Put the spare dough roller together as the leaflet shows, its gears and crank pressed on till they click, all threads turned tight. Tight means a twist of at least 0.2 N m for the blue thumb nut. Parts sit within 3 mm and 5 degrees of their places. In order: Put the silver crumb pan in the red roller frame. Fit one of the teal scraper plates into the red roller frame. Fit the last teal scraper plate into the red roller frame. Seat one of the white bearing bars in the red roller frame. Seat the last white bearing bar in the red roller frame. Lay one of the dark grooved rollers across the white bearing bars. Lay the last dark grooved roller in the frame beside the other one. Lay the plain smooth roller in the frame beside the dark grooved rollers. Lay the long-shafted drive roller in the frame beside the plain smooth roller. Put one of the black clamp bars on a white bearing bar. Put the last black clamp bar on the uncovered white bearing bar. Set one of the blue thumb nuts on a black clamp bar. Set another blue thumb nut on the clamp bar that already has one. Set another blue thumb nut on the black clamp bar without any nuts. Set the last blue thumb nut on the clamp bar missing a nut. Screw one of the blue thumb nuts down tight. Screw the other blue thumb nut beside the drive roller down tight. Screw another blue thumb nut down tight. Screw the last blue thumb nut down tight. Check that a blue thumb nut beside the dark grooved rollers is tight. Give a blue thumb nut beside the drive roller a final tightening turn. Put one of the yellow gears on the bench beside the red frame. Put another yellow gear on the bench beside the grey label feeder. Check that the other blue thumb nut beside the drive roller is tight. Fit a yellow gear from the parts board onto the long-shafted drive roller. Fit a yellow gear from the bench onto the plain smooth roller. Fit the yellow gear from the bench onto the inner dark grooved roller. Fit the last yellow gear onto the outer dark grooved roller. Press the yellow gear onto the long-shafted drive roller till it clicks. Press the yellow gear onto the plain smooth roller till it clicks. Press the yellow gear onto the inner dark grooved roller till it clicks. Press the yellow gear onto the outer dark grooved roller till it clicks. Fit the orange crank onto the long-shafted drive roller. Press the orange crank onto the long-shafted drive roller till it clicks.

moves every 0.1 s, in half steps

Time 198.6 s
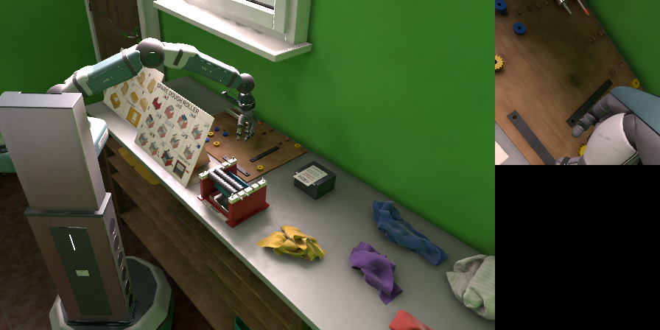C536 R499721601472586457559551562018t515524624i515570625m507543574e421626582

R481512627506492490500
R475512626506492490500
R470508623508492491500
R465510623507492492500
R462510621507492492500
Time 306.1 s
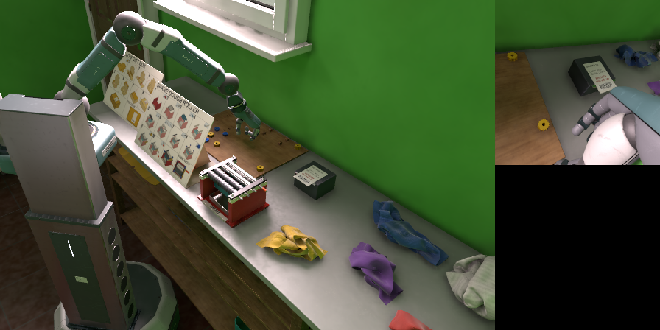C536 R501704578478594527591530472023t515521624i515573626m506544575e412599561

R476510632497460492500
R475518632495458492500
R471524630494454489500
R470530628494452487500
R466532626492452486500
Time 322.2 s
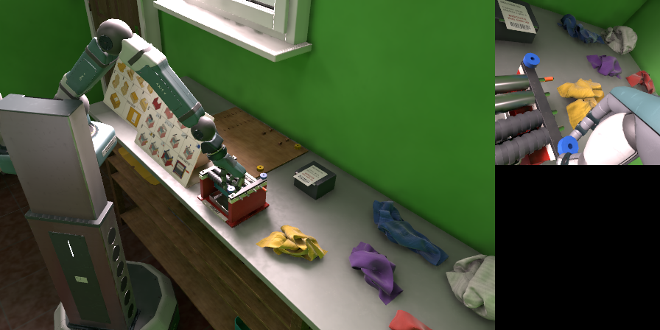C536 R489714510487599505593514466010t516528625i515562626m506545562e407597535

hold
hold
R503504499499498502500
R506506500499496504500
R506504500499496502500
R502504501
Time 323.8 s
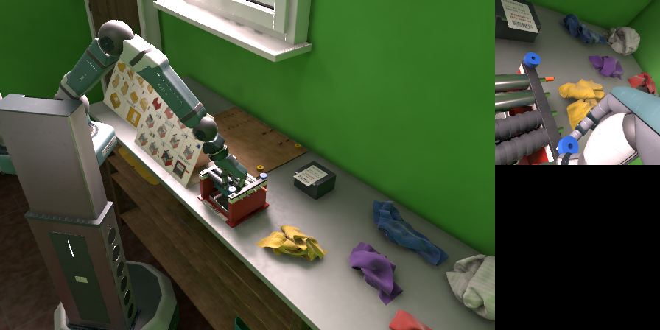C536 R490714510486599504594514468010t516528625i515562626m506545562e408598535

hold
R500502500498496499500
R502504501494492500500
R501506503494488500500
R501508503494490500500
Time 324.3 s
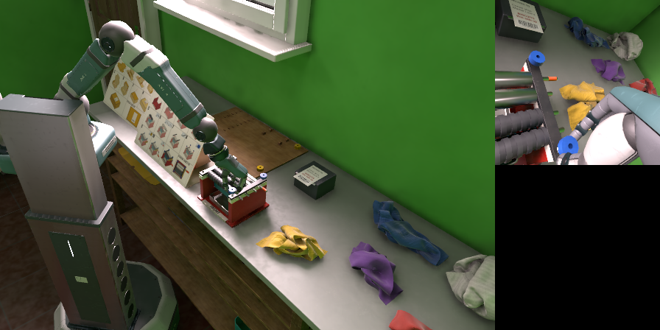C536 R490715510486599501595513472010t515528625i515562626m506545562e408598535

R502512501496494499500
R500516500
R500512500
hold
hold
Rt500504499i500496499
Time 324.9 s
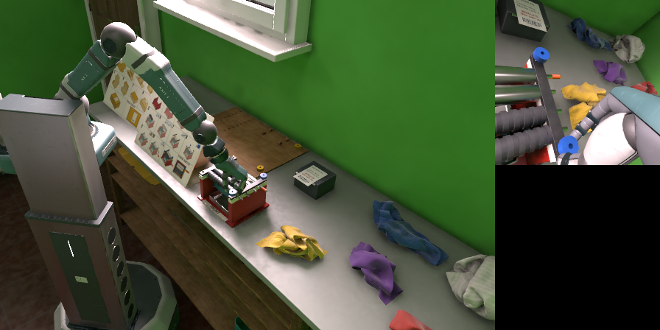C536 R491717510487599499596512475011t516528625i515562626m506545562e410599534

Rt500499500i500499500
Rt500498500i500502500
Rt500496500i500504500
Rt500491500i500511500m500500502
Rt500493500i500511500m500499507
Rt500497500i500507500m500500507
Ri500502500m500500506
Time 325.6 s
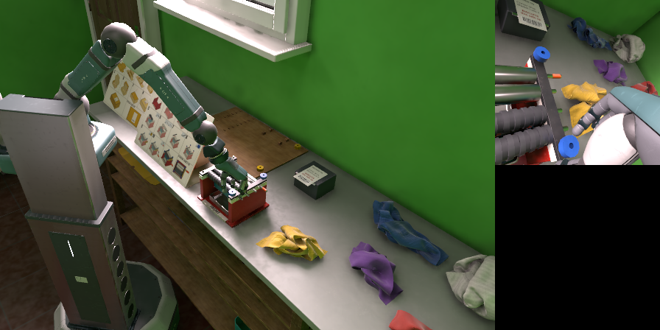C536 R491717510487599499596512475025t515520625i515574626m506544568e410599534

Ri500499500m500500505
Rm500499504
hold
R500498500m500500502
R502486505502500501500
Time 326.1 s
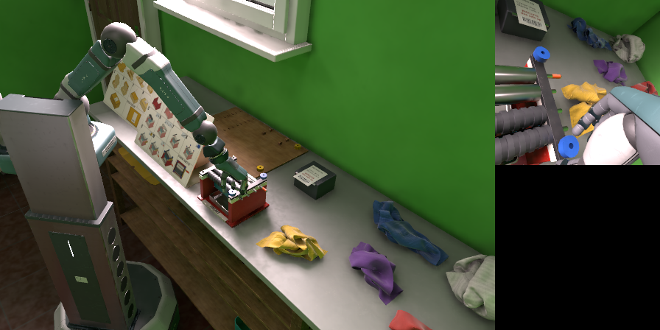C536 R491717510487599499596512475023t515520625i515573626m506543573e410599534

R505464510504502501500
R514460536511510504500
R526476572524524511500
R537496604530534516500
R537504620531538520500
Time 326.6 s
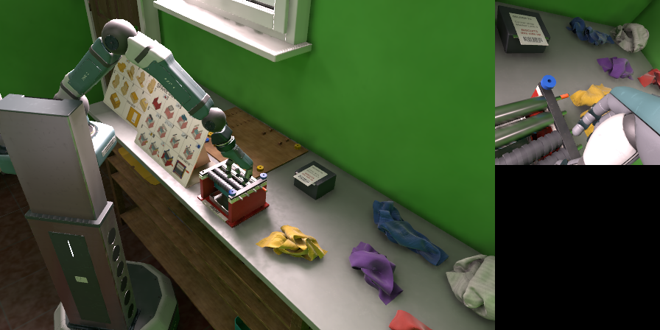C536 R494711520482598512592521466023t515520625i515573626m506544574e410599539

R529504625527540523500
R521500628525540525500
R516500631518540524500
R510502630516540525500
R503504630511542526500
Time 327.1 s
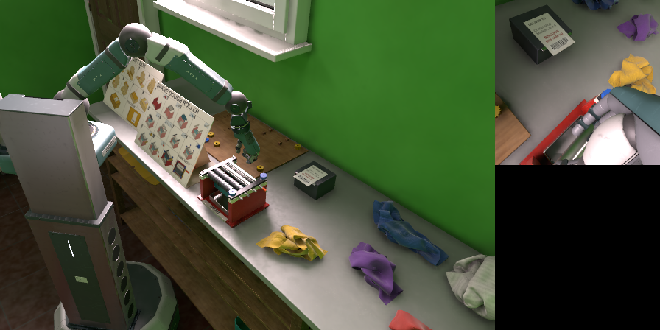C536 R500712557472586542565550443023t515520625i515573626m506544574e418605551

R497502630507542526500
R487504628503542527500
R477506626497542529500
R467510624493546529500
R456514620487548529500
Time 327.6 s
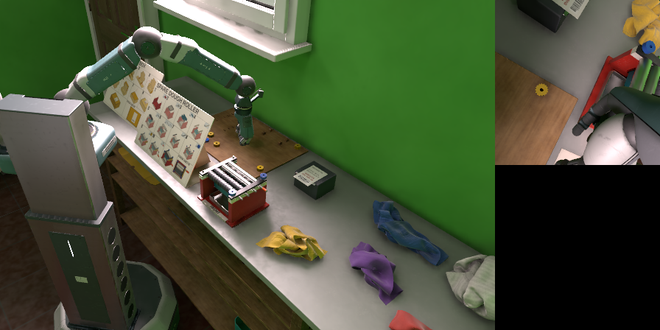C536 R497712587470579554530561427023t515520625i515573626m506544574e423613567

R444518616481550527500
R436522610473552526500
R427524605467554524500
R422526601460552521500
R417528597455550517500
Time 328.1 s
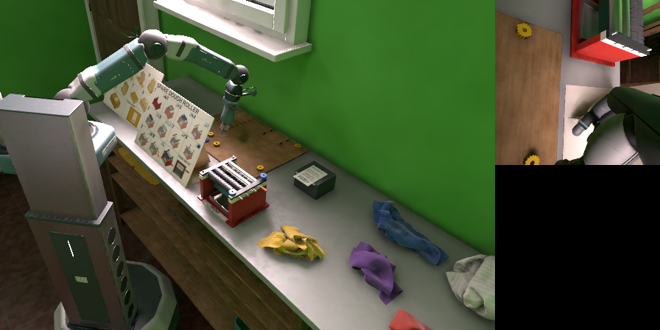C536 R478718619477586546475540412023t515520625i515573626m506544574e422621586

R415532591450546513500
R419546582450540506500
R428566569454534502500
R448576546464524499500
R474572522480512501500
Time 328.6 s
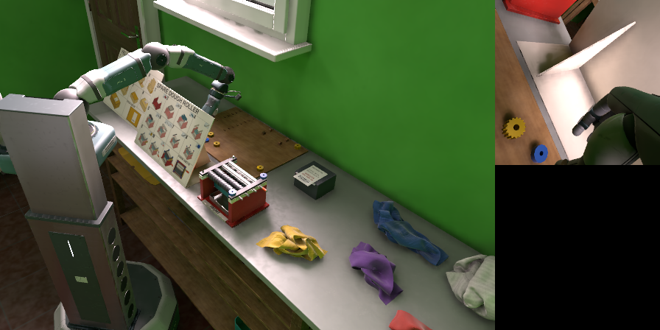C536 R460731637482597517446505416023t515520625i515573626m506544574e419641606

R494552504494504500500
R501526496
hold
hold
hold
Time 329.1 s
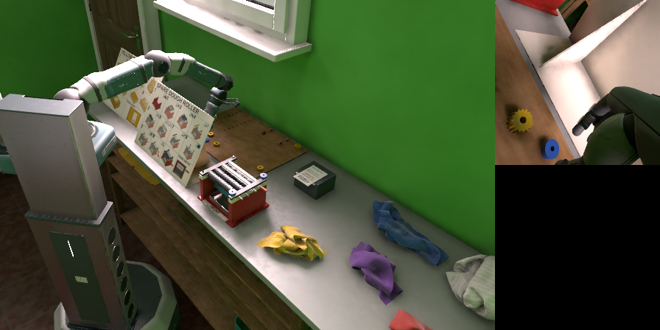C536 R458739639483598512443500418023t515520625i515573626m506544574e419647607

hold
R503518499
R504536500499500502500
R504544501
R502538501
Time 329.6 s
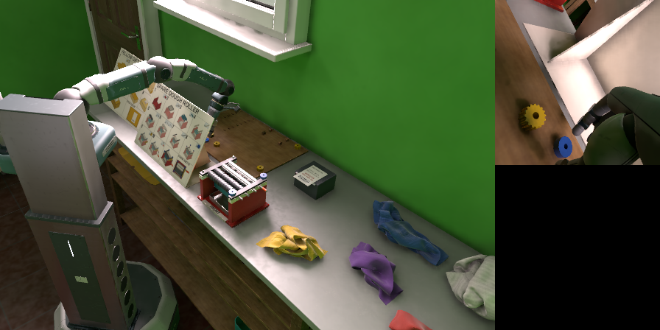C536 R459746639482598511443499418023t515520625i515573626m506544574e420653608

R500522500
R500508500
hold
R500500500
Rt500506500i500494500
hold
